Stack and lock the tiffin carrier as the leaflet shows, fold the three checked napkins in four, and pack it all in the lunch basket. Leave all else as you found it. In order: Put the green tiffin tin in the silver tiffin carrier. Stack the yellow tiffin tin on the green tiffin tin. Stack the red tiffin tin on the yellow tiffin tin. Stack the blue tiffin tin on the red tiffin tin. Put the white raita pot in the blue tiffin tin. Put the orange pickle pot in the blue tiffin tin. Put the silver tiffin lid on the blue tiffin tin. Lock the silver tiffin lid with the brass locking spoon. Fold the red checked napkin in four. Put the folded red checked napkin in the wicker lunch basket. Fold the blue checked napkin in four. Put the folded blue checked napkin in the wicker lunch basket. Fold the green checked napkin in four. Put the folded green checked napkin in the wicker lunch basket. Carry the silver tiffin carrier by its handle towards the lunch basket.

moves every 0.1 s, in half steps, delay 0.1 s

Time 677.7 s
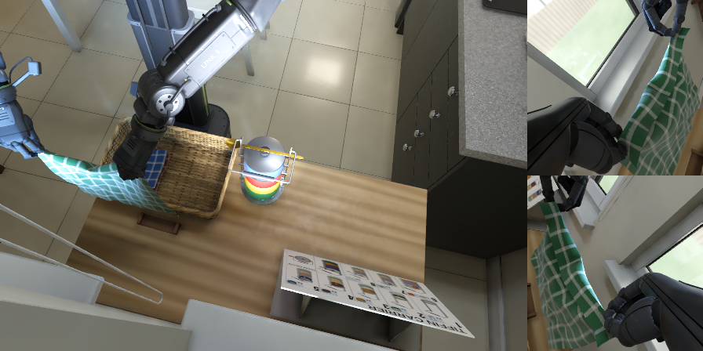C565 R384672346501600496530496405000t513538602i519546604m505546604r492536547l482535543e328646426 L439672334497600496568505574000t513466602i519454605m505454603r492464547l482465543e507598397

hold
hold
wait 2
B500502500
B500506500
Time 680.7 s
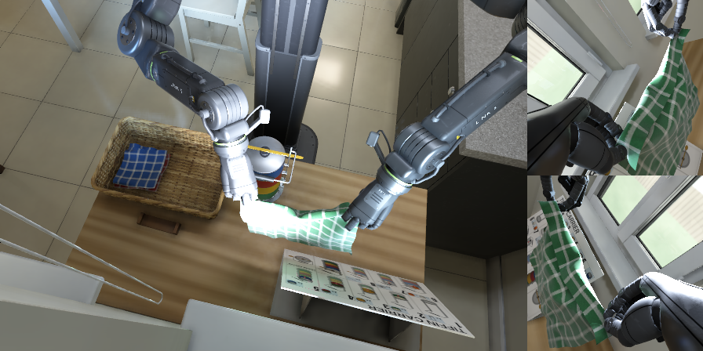C565 R501672320501600496530496405000t513538602i519546604m505546604r492536547l482535543e445646400 L555672308497600496568505573000t513466602i519454605m505454603r492464547l482465543e624598371

B500556499
B500553499
B500550500
B500546500
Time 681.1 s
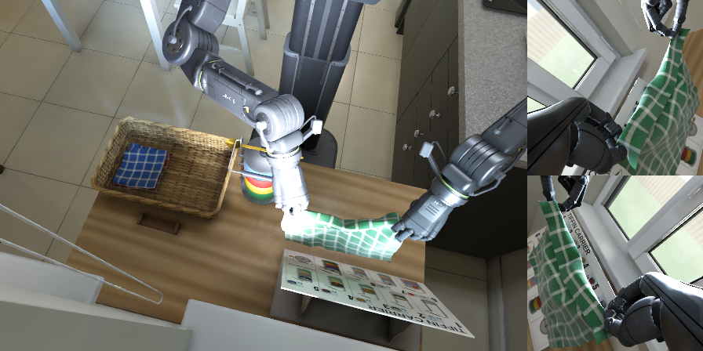C565 R525672315501600496529496405000t513538602i519546604m505546604r492536547l482535543e468646395 L579672303497600496568505573000t513466602i519454605m505454603r492464547l482465543e647597365

B500542500
B500539500
B500535500
R497498503 B500530500
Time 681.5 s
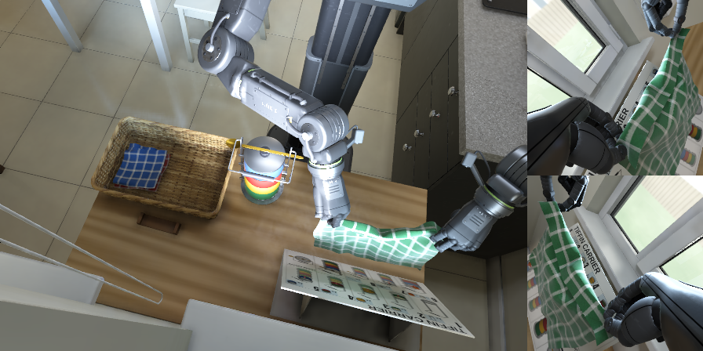C565 R543672311501600496529496405000t513538602i519546604m505546604r492536547l482535543e487646391 L597672298497600497568505573000t513466602i519454605m505454603r492464547l482465543e666597361

B500525500
B500520500
B500515500
B500510500
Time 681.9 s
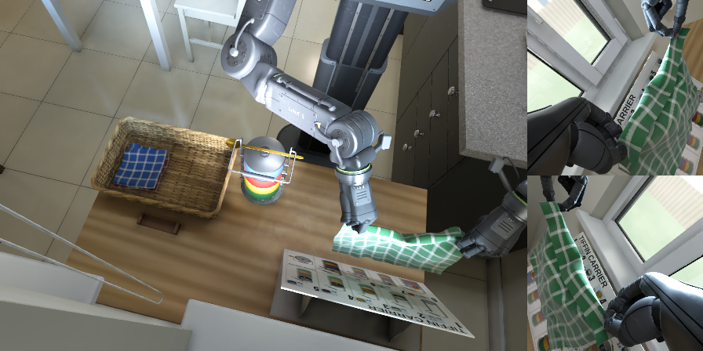C565 R554672308501600496529496405000t513538602i519546604m505546604r492536547l482535543e498646388 L609672296497600497568505573000t513466602i519454605m505454603r492464547l482465543e677597359

B500505500
hold
hold
hold
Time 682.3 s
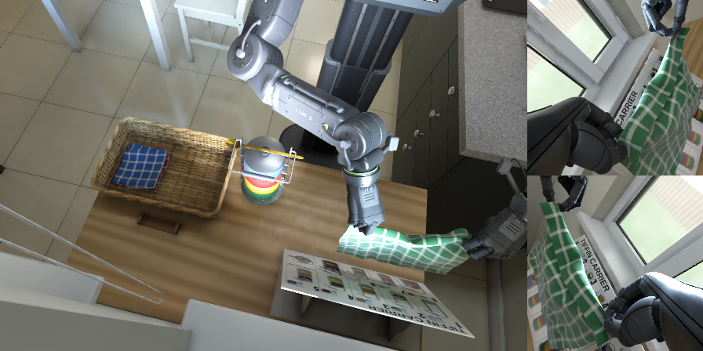C565 R557672307501600496529496405000t513538602i519546604m505546604r492536547l482535543e501646388 L611672295497600496568505573000t513466602i519454605m505454603r492464547l482465543e680597358

hold
hold
hold
hold
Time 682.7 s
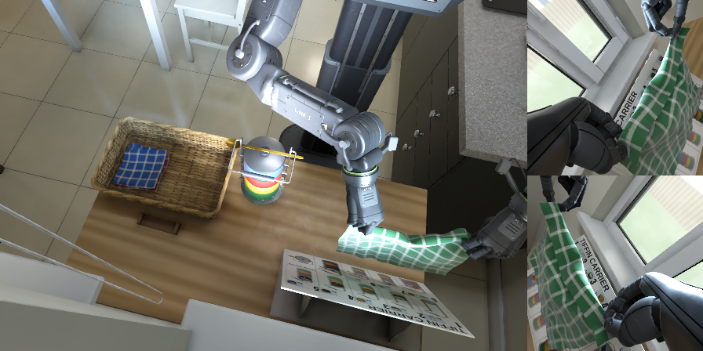C565 R557672307501600496529496405000t513538602i519546604m505546604r492536547l482535543e501646388 L611672295497600496568505573000t513466602i519454605m505454603r492464547l482465543e680598358

hold
hold
hold
hold
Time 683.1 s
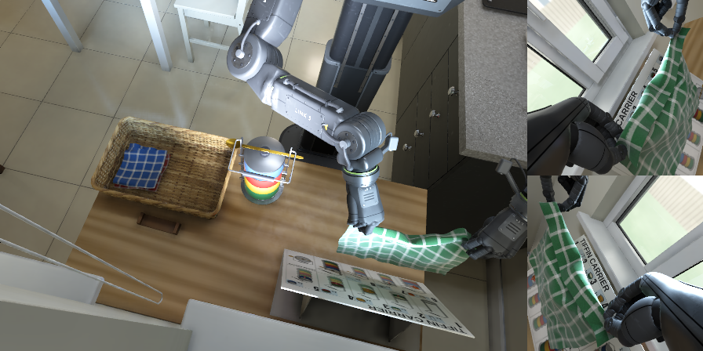C565 R556672308501600496530496405000t513538602i519546604m505546604r492536547l482535543e501646388 L611672295497600496568505573000t513466602i519454605m505454603r492464547l482465543e680598358

R504504519 L503504521
R509512539498500499500 L510512540
R517522564496498499500 L521522568
R523528582 L527530589
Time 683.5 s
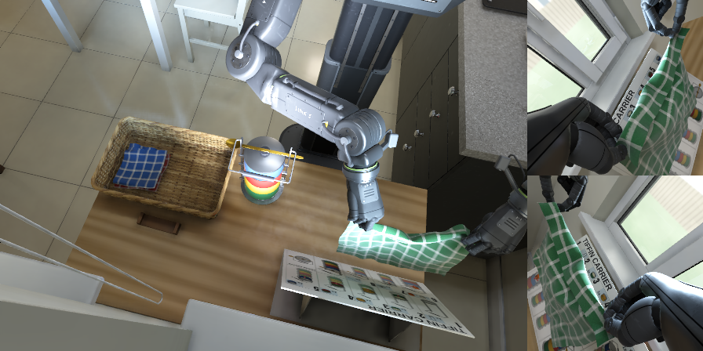C565 R558673311502600496530495405000t513538602i519546604m505546604r492536547l482535543e500647389 L612674299497600496568505573000t513466602i519454605m505454603r492464547l482465543e681598359

R526532593496498499500 L530534601
R528534597496498499500 L532538605
R528536597496498499500 L532538605
R527536596497498497500 L530538601
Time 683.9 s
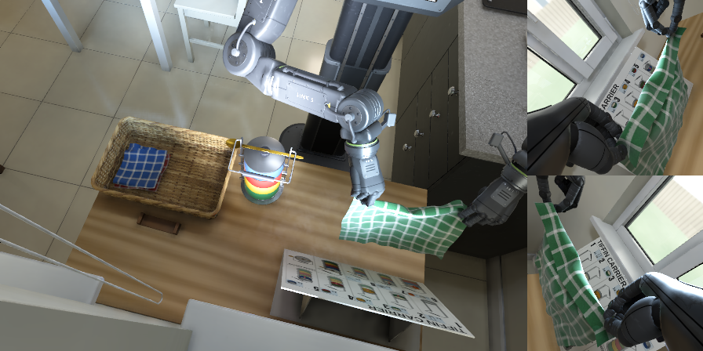C565 R562679326502600492531492405000t513538602i519546604m505546604r492536547l482535543e498654398 L618680316497600496568505573000t513466602i519454605m505454603r492464547l482465543e691603369

R524532586497500497500 L524530586
R521526575 L519524571
R517522561497498500500e494516535 L513520558
R513518556497498500500e493512530 L513518556502502501500
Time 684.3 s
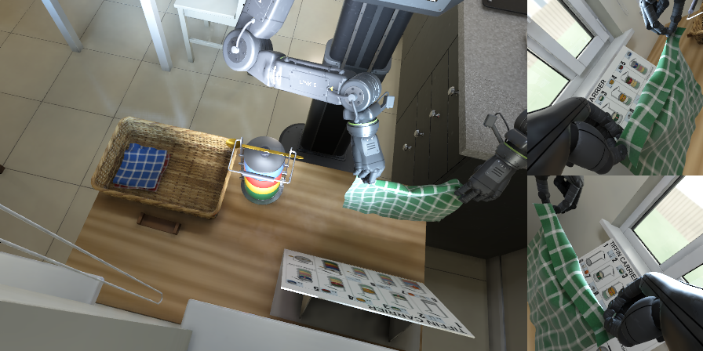C565 R567685341503599490531490405000t513538602i519546604m505546604r492536547l482535543e497660408 L622685330497600496568505573000t513466602i519454605m505454603r492464547l482465543e697606378

R513516558496498499500 L516522568
R514518570495498496500 L519526586499504502500
R517520582494498498500 L523528600497504503500
R519522592494498498500 L523528606497506503500
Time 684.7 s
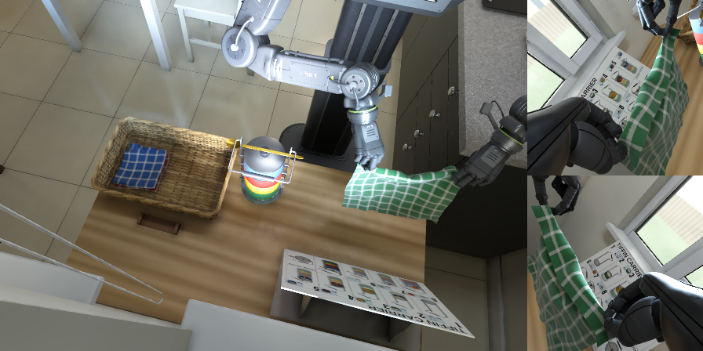C565 R569688351504599488532487406000t513538602i519546604m505546604r492536547l482535543e495663414 L625689342496600496569506572000t513466602i519454605m505454603r492464547l482465543e701607385

R520524598494498498500 L523530606
R520526598493496496500e494514569 L521530602499504502500
R518524591493496496500e494510566 L517526585499504502500
R517522582494498498500e497508560 L516520568499504502500
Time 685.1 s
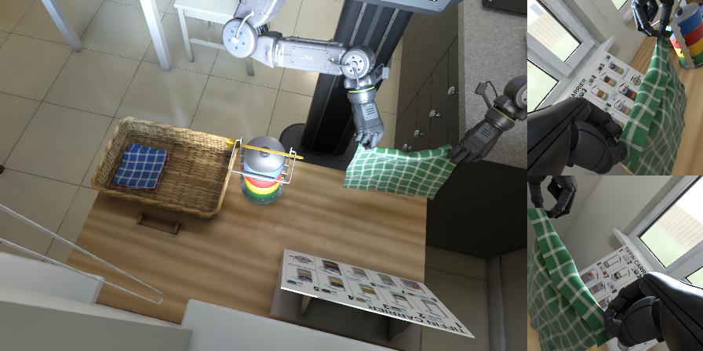C565 R573692367506598483533482407000t513538602i519546604m505546604r492536547l482535543e495666426 L630695360495600494570508571000t513466602i519454605m505454603r492464547l482465543e705606394

R515520573494498498500e499506554 L510522556499504502500
R513522566 L510526553499504502500
R512526563496500499500 L510530550499504502500
R513532566496500499500 L511530552499504502500
